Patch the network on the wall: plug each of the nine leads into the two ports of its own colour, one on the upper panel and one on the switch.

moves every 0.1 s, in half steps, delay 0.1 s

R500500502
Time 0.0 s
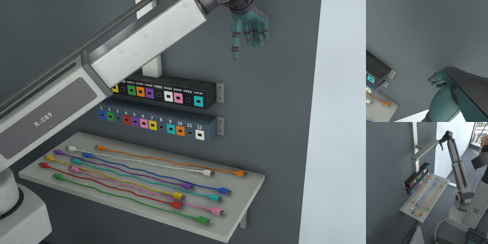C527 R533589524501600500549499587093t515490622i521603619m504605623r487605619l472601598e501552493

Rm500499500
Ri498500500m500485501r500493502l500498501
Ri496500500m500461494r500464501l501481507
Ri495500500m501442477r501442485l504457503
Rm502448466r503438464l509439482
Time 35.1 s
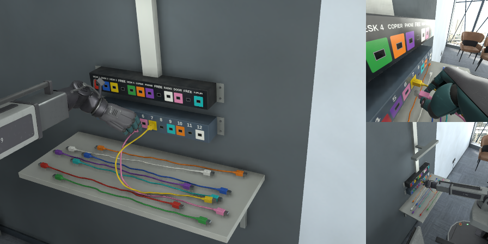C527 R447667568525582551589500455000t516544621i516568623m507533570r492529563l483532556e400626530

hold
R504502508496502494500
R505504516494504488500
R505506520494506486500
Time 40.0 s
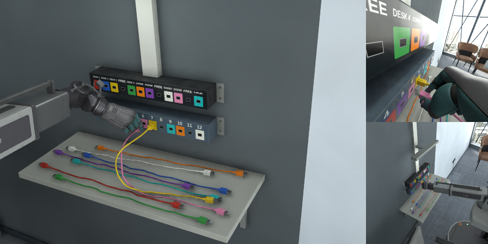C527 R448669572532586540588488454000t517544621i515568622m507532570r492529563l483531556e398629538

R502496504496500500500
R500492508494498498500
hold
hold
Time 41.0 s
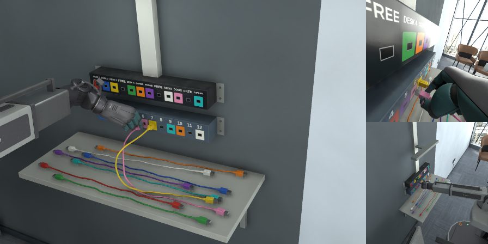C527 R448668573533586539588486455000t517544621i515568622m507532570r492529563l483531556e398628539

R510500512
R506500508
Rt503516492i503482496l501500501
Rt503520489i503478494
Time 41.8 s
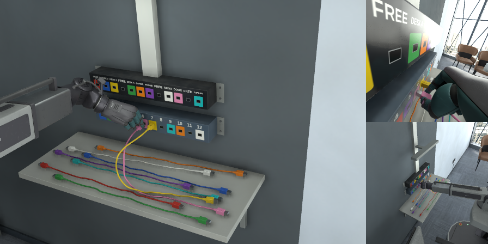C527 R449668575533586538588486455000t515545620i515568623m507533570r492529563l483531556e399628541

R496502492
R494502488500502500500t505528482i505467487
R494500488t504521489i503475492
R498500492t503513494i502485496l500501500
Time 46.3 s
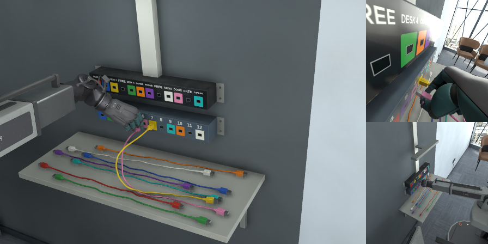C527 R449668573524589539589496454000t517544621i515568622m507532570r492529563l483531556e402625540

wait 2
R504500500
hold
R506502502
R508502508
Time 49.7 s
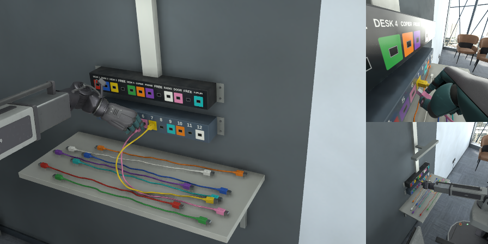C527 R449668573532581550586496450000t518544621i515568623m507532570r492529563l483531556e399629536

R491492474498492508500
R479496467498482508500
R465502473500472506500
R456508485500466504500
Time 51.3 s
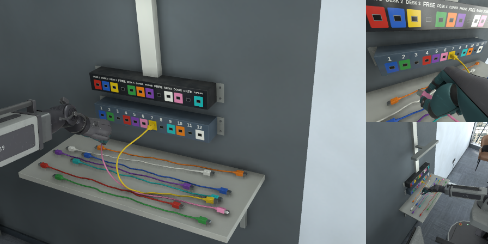C527 R414676570477582551593503537000t517545621i515567622m507532570r492529563l483531556e392631509

R458528493502460502500
R462532491502462502500
R466534491502462502500
R470540489502462502500
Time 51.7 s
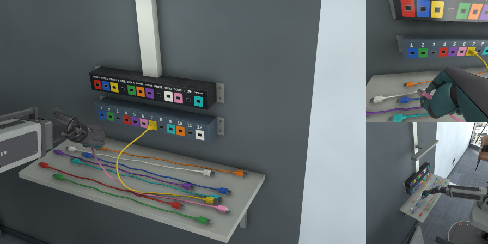C527 R405682568463582544579503561000t517545620i515567622m507532570r492529563l483531556e394636505

R474544489502460502500
R478548489504462502500
R480552489504462502500
R488552492504468500500
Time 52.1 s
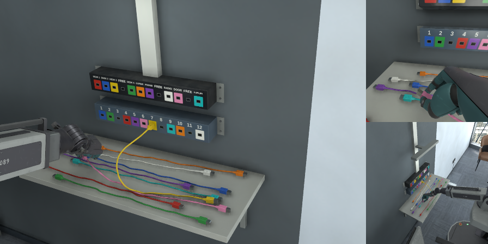C527 R399692565452581534560502580000t517545620i515567622m507532570r492529563l483531556e398644503

R494548494502476500500t503529483i506467488
R498534496500486500500t501515493i502484496
Rt500500499i501500500r500500499l501500500
Rt500499500i500501500r500499500l501500500
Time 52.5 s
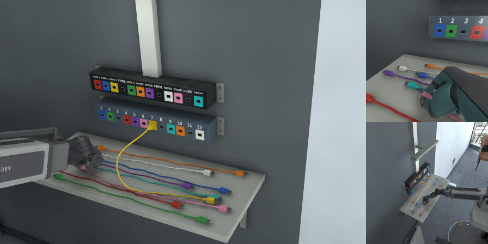C527 R397700564448581528547500588000t517544621i515568623m507532570r492529563l483531556e402652504

Rr499500500l500500501
Rt500500499i500501500r499500500l500500501
Rt500499500r500501500
Rt500494500i500505500m500500502r500500501l500500501
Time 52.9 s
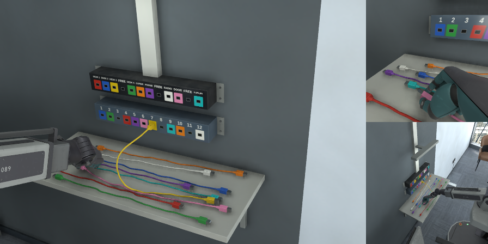C527 R397700564448581528547500588000t517542621i515570623m507532570r492528564l482531557e402652504

Rt499485501i500510500m500500503r500500505l500500506
Rt499483501m500502508r499501509l500500505
Rt499486501i500505500m500502509l500501509
Rt499492500m499502509l500501504
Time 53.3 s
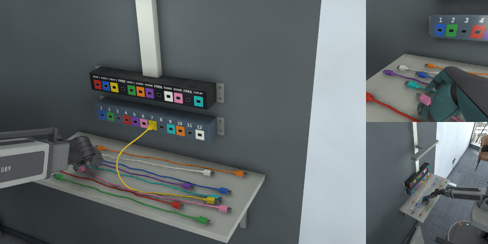C527 R397700564448581528547500588013t516528622i515579623m507533575r492529571l482531561e402652504

Rt499496500i500499500m499503508r500501503l500501504
Ri500498500m499502507r500501503l500501502
Ri500497500m500501503r500501503l500501503
R502496500i500497500m500501503r500501503l500501505
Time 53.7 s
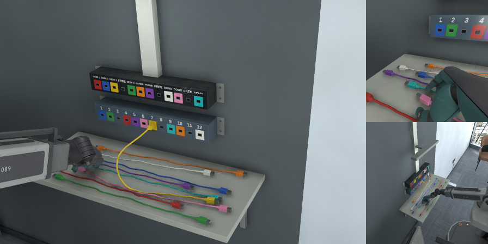C527 R397700564448581528547501588019t515523622i515579623m506536585r491530575l482532566e402652504

R504490498i500497500
R508482496i500497500l500500502
R512478496t500499500i499500500l500500501
R512476496t500503500i500497500
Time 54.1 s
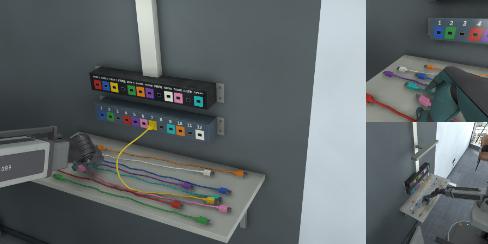C527 R398697563448581528547500588018t515522622i515575623m506536586r491531578l482532570e403651503

R508478498t500504500i500497500
R506486498
Rt500504500i500496500
hold
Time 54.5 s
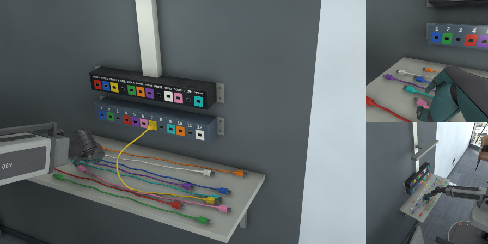C527 R400694563448581527547501588014t515526622i515573623m506536586r491531578l482532570e404647503

hold
Ri500497500
Rt500504499i500497500
R502500502500500502500t500501500i500501500
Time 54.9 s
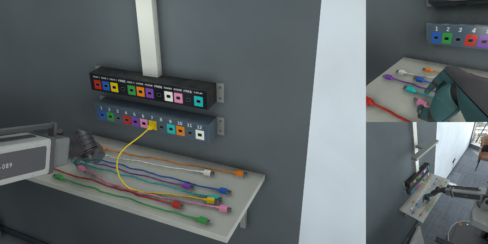C527 R400694563448581527547501588010t515528622i515569623m506536587r491531578l482532570e404647502

R504500504496502504500t500503500i500498500
R506504506490506508500t500502501i500496500
R506506510482508511500i500496500
R506508512478510513500t499500500i500499500
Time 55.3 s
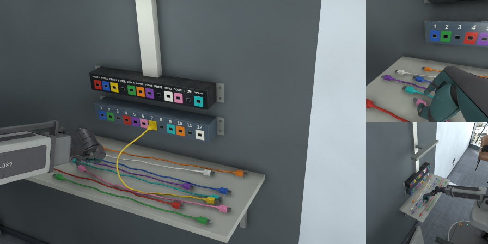C527 R400694563446580525550507587005t516531622i515566623m506536587r491531578l482532570e405647504

R506508512475512515500t500509497i501492498m500499499r500500498l501500499
R506508512473512517500t500501500i500498500m500500501r499500500l500500501
R506508512475512515500t500504499i500495499m500500499r500500499l501500500
R504510510480510513500t501509497i501491498m500499497r500499496l501500498
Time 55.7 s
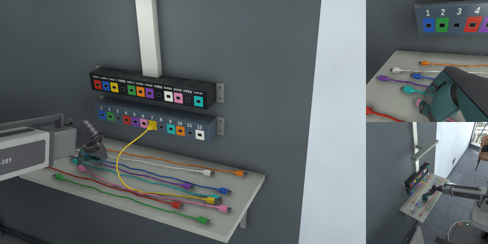C527 R401696566438577516554528579000t515535621i516561622m506536587r491531578l482532570e407645511

R502508506486506510500t502518492i503482494m500498496l502499496
R502506504490504506500t499495502i499504501m500500501r500500501l500500502
R502504502492504504500t499490503l500501502
R504504502494502504500l500501502
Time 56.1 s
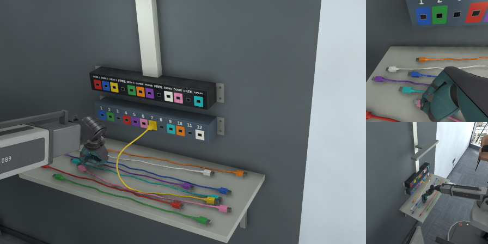C527 R401697567434574511556539573000t516539620i517556621m506535585r491531577l482531568e409645517

R504508502l500501502
R502514502498502502500
R500518502i500501500
R500518500
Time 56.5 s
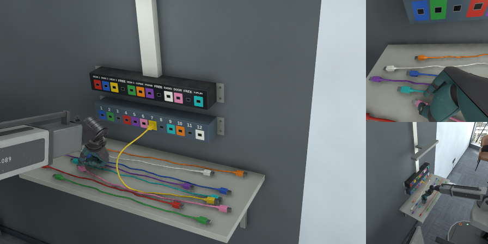C527 R401699567433573510556542571002t515532622i516563622m506536586r491531579l482532570e410646518

R498512496498500502500
R496504494
R494502492
R492502490502498498500
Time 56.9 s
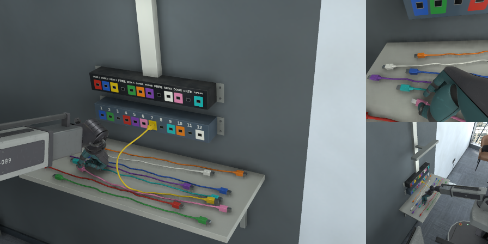C527 R400701566432573510556542571002t515532622i516562622m506536586r491531579l482532571e409648518

R492502490506498494500
R494502490508500492500
R498502494506500494500
R500502498i499502500
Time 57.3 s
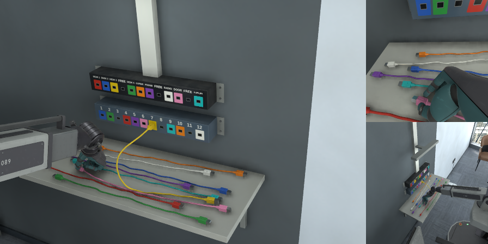C527 R399701564435575513557537573002t515532622i516562622m506536586r491531579l482532571e407648515

hold
hold
Rt499500501i499504501
Ri500502500
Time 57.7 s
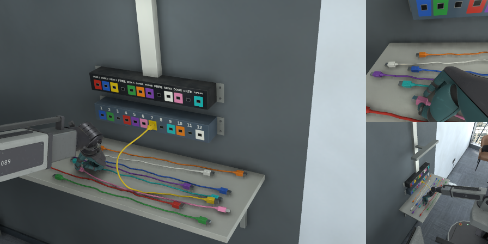C527 R399701564435575513558536573003t515532622i516563622m506536586r491531579l482532571e406648514

Rt499500500i500501500
Rt500500499
Ri499502500
Ri499503501
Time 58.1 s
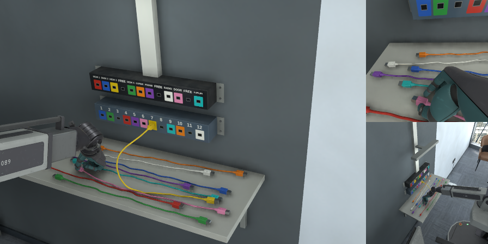C527 R399701564435575513558536573003t515531622i516563622m506536586r491531579l482532571e406648514

hold
hold
Ri500501500
Ri500498499
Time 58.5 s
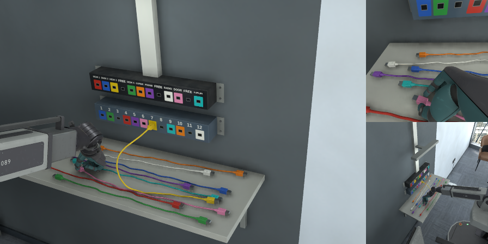C527 R399701564435575513558536573003t515531622i516563622m506536586r491531579l482532571e406648514

Ri500499500
Ri500502500
hold
Ri500502500
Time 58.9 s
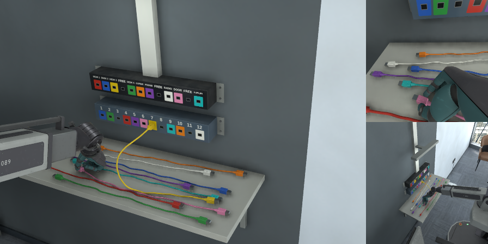C527 R399701564435575513558537573003t515531622i516561622m506536586r491531579l482532571e406648514

Ri499504501
Ri499504501
hold
Ri500501500
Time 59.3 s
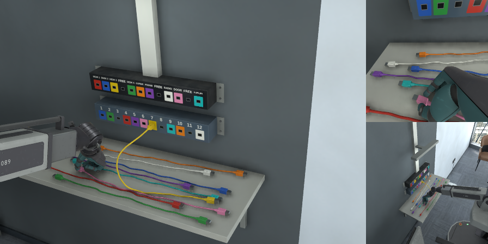C527 R399701564435575513557537573003t515531622i516562622m506536586r491531579l482532571e406648514

Ri500498499
Ri500499500
Ri499502500
Ri499504501
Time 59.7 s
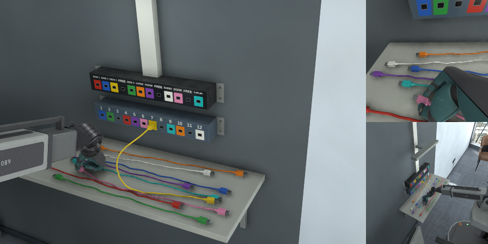C527 R399701564435575513557537573002t515531622i516561622m506536586r491531579l482532571e406648514

Ri500501500
Ri500497499
Ri500498499
Ri500503500
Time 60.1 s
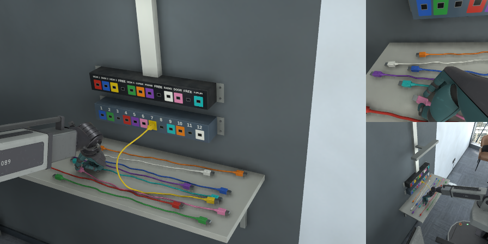C527 R399701564435575513557537573002t515531622i516560622m506536586r491531579l482532571e406648514

Ri499505501
Ri499506501
hold
Ri499503501
Ri499504501
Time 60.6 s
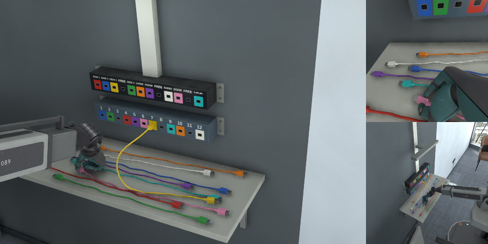C527 R399701564435575513557537573003t515531622i516562622m506536586r491531579l482532571e406648514

Ri499503501
Ri500501500
Ri500498499
Ri500499500
Ri500502500
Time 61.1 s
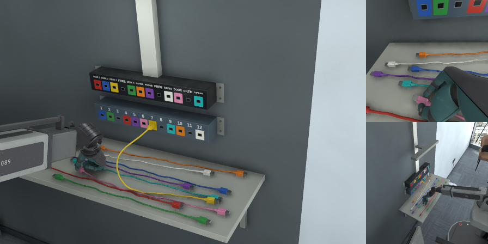C527 R399701564436575513558536573003t515531622i516562622m506536586r491531579l482532571e406648514

Ri499504501
Ri500502500
Ri499503501
Ri500502500
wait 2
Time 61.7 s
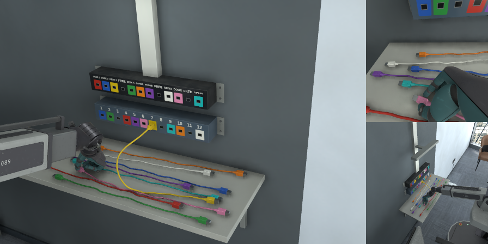C527 R399701564435575513557537573003t515531622i516562622m506536586r491531579l482532571e406648514

Ri499503501
Ri499504501
Ri499503501
Ri500501500
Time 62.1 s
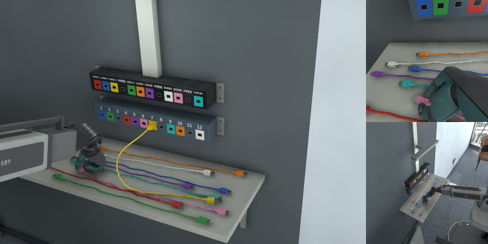C527 R399701564435575513557537573003t515531622i516562622m506536586r491531579l482532571e406648514

Ri500498499
hold
Ri500503500
Ri499505501
Ri499505501
R500500498504500498500i499505501
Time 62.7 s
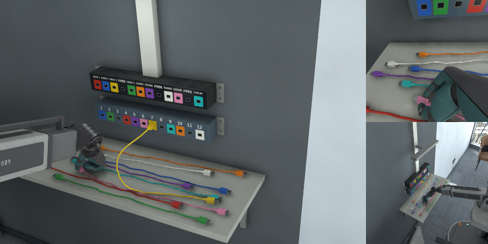C527 R399701564435575513557537573003t515531622i516562622m506536586r491531579l482532571e406648514

R498502496510500492500i499503501
R496504494514500488500
R496506494516500487500i500501500
R494506492521500485500i500499500
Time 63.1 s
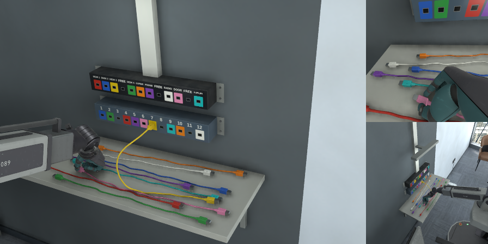C527 R398701564439577518559529575003t515531622i516563622m506536586r491531579l482532571e404649510

R490508490525500483500
R490508490525500481500i499500500
R492506492523500483500i500498500
R494506494516500489500i501495499
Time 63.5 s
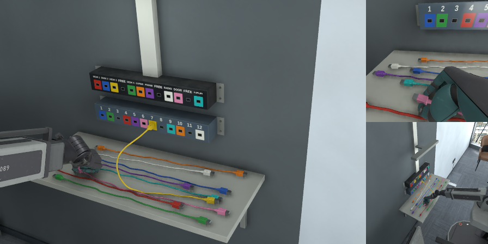C527 R397702562449580531561509578004t515531622i516563622m506536586r491531579l482532571e398652503

hold
Rt499498501
Rt499501500i500499500r500500499l501500500
Rt499502500i500498500m500499497r500499496l501499497
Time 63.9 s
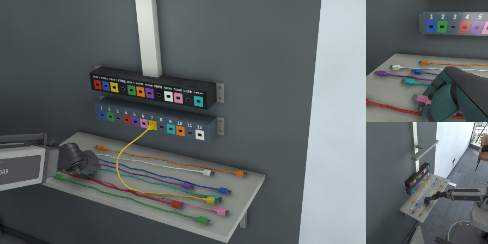C527 R397702562453580537562500579001t516532621i516560622m506536586r491531579l482532571e396654499

Rt500508498i501492498m500498496l501499496
Rt501515495i503483495m500498496r500499496l501499496
Rt501519492i503480493m500498496r500499496l502499496
Rt501519492m500498496r500499496l502500496
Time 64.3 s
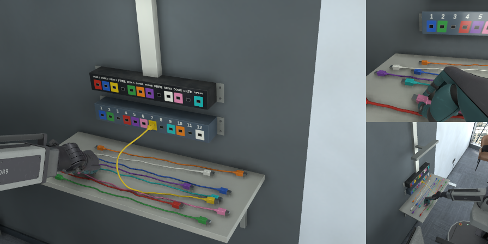C527 R397702562453581536562500579000t516533621i517559622m506534583r491530575l482531567e396654499

Rt501522491i503479492m501499496r500499496l501500496
Rt501521492i504479492m501499496r500499496l501499496
Rm500499496r500499496l500499496
Rm500499496r500499496
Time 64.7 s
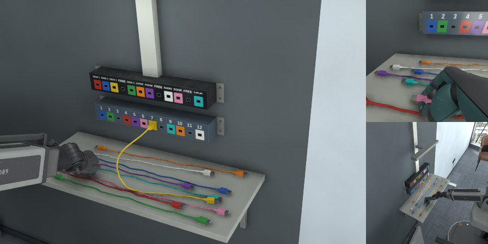C527 R396702562453580536562500579000t516534621i521558622m507533578r492529571l483531562e396654499

Rm500499496r500499496l500500498
R502500502500502500500m500500496r500500496l501501498
R506484506498508500500
R512464510498514500500t501519493i503483494m500500497r500500497l500501499
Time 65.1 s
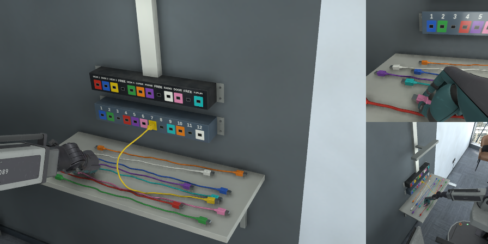C527 R396702562453581537562500578000t516534621i516558621m507532573r492528567l483530558e395654499

R517446517496524502500t501512496i502489497m500500497r500500497
R523438521494532502500t501510497i501492498r500500497
R529438521494538502500i501490497m500501499
R535444521496540502500t502513495i502487496
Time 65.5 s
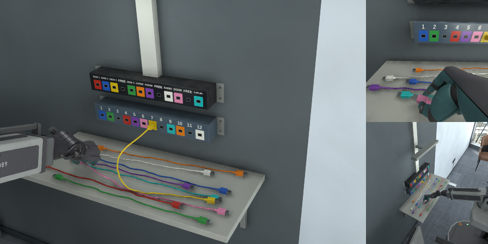C527 R400692565459581541573503568000t515534621i516559622m507532570r492528565l483531556e393645502

R539450519496538500500t502516494i502485495
R544456515498538500500t503518493i503483494
R550460512498540498500t503520492i504481493
R554466510500540498500t503522490i504479492
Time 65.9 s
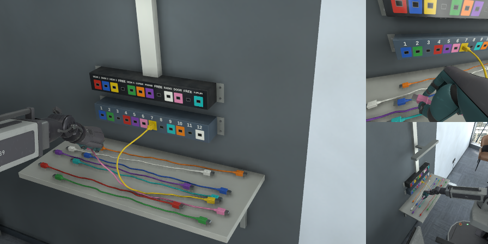C527 R408681569470582548589505545000t515534621i516559622m507533570r492528564l483531556e391635506

R556472506500540496500t503522491
R558476502500540496500
R558480500500540498500
R560484498498540498500
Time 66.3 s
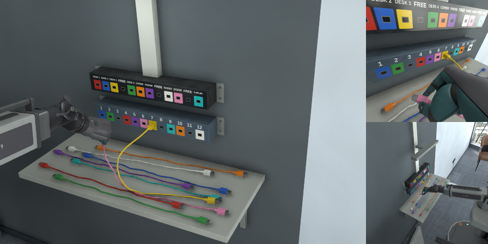C527 R419675570486583555598504519000t515534622i516558621m507533570r492528564l483531556e391630511

R558488496498540498500
R554488492500540496500
R552486488500540496500
R550486488498540498500
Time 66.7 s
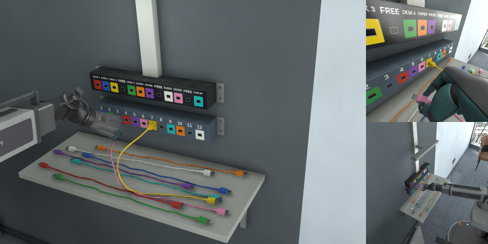C527 R432671569503583556600502490000t515534622i516558621m507533570r492528564l483531556e393628517

R552488490498540498500
R550488494500538498500
R544490503500530498500
R536494513500520498500t504519492i503483494
